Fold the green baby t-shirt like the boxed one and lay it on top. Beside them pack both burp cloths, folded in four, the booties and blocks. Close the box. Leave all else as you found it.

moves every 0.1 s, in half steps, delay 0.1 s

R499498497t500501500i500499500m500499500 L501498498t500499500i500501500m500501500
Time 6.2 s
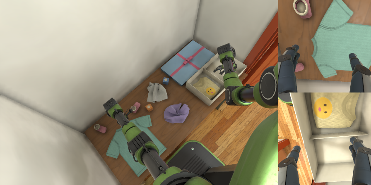C563 R612784407500600500434500575126t500425646i512574647m488574647e593712335 L435784326500600500566500425126t500575645i512426647m488426647e472698275

R491492507504502500500t500509500i500491500m500491500 L500500496501496503500t500491500i500509500m500509500
R477484521511506500500t500512500i500488500m500488500 L500502496502490505500t500488500i500512500m500512500
R453474542520510499500t500511499i500489499m500489499 L499506491503484510500t500489500i500511500m500511500
R432464557529514499500t500510499i500490499m500490499 L497508490505476515500t500489500i500511500m500511500
R413460566533516498500t500511500i500489500m500489500 L498510488506472517500t500489500i500511500m500511500
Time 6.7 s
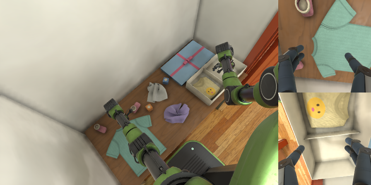C563 R607781412501600507436495577105t500438646i512560647m488560647e592712336 L434785326496600501571503430106t500562646i512439647m488439647e473699274

R404458567537518500500t500512500i500488500m500488500 L501508487505468519500t500489500i500511500m500511500
R400460566537518500500t500512500i500488500m500488500 L501506487505466519500t500489500i500511500m500511500
R397464562538520502500t500512500i500488500m500488500 L503504486505466519500t500489500i500511500m500511500
R393468558536522506500t500512500i500488500m500488500 L504500484506464517500t500489500i500511500m500511500
R387472550533524509500t500512500i500488500m500488500 L507498483507464516500t500489500i500511500m500511500
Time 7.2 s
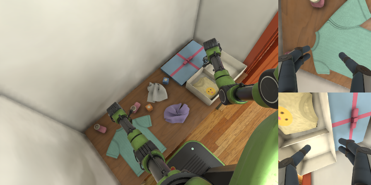C563 R586773427504594533447474581070t500456645i512543647m488543647e586711337 L434786324482598502584517449072t500545646i512456647m488456647e479705266

R383474539532526513500t500512500i500488500m500488500 L508498480507462516500t500489500i500512500m500512500
R380476532529526514500t500512500i500488500m500488500 L511498478507462514500t500488500i500512500m500512500
R378478525528528516500t500512500i500488500m500488500 L514496475507462514500t500488500i500512500m500512500
R377480517527528517500t500502500i500499500m500499500 L516494476508462512500t500491500
R375484506525530519500t500508498i500494499m500494499 L519492475509462510500t500492498i500506499m500506499
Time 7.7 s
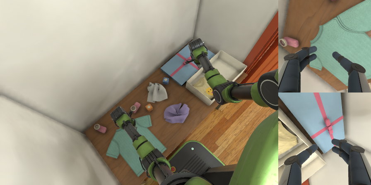C563 R561768436505585552467452581034t500474646i512525647m488525647e579710339 L436786320471596500593528475037t500528646i512473647m488473647e486711257

R374484497520530521500t500504500i500496500m500496500 L520490476508460507500t500496500i500504500m500504500
R373484490514532523500t500507498i500494499m500494499 L523488475508460507500t500493498i500505499m500505499
R374486482514532525500t500514496i500489497m500489497 L526488474508460507500t500486495i500511497m500511497
R376488472512532524500t500503500i500498500m500498500 L527488470509460506500t500497499i500503499m500503499
R380488461510532523500t500507498i500493498m500493498 L530486469509460504500t500493498i500507498m500507498
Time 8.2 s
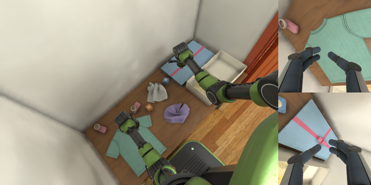C563 R533765436506578562494438578014t500485643i512517645m488517645e571708339 L440784315466594496594534505014t500514642i512483645m488483645e494715248

R384486451507532525500t500493503i500504502m500504502 L530484469510462502500t500507503i500496502m500496502
R385486443502532527500 L532482470508462501500
R387488438498532527500 L533482472509462499500
R390488435494532526500 L535482473510462497500t500503501
R395490430494530526500 L536482475510464497500
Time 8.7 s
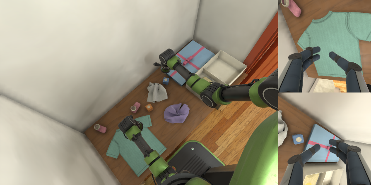C563 R508763425508578563524438574023t500480646i512520647m488520647e564707336 L447780308467594492588534534023t500520645i512480647m488480647e501717238

R399492425494530526500 L536480475510464497500
R401494419491530522500 L538480476508466497500
R406496413486528520500 L538478476509466495500
R412498409482526519500 L538478476509468493500
R418498405480526518500 L537478478509470493500
